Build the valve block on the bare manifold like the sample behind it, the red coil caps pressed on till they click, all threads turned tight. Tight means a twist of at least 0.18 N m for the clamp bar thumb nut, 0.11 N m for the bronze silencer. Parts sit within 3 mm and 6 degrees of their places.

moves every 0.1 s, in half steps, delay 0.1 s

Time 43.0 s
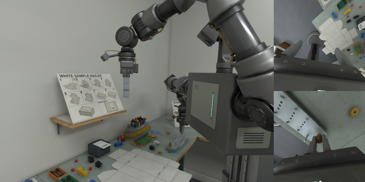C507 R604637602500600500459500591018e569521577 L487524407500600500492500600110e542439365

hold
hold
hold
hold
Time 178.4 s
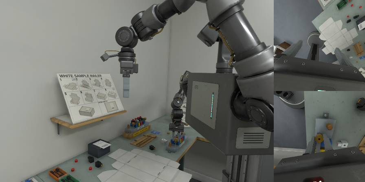C507 R577633549501600500410501544025e602511573 L487524407500600500492500600110e542439365

R500500500500614500500e507502499
R500500500502614501500
R500500500502614501500
R500500500502614501500e500500500
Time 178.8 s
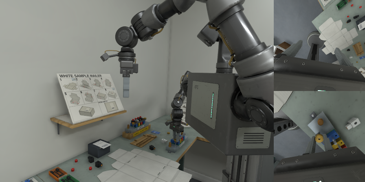C507 R577633549501600500471500596025e602511573 L487524407500600500492500600110e542439365

R500500500502616501500
R500500500503614499500e504504500
R500500500501614498500
R500500500500614500500
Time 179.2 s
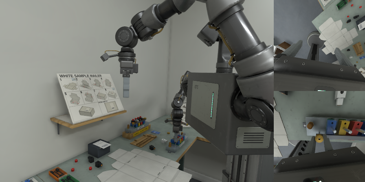C507 R577633549501600500551500586025e603511573 L487524407500600500492500600110e542439365

R500500500502614501500e503502499
R500500500503614499500
R500500500501614498500e500504500
R500500500501614498500
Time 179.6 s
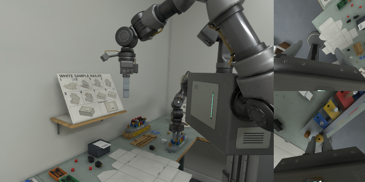C507 R577633549501600500598499521025e603511573 L487524407500600500492500600110e542439365

R500500500502614501500e503504499
R500500500503616499500
R500500500500616500500e505506498
R500500500500614500500
